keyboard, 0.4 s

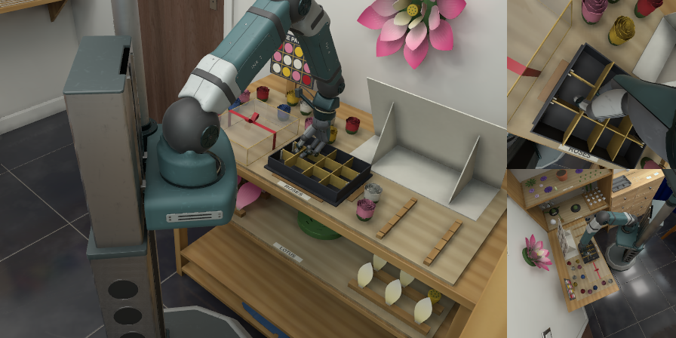R 188 808 1169, -53 73 -43, 59 69 43, 0, tips 48 51 115, 21 47 121, 6 32 88. Base. Camera 859, 3 59 80, 100 -5 0

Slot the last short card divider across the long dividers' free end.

> d2 r27 s2 thumb 5 0 -2 index -1 -5 -1 middle 0 0 -1
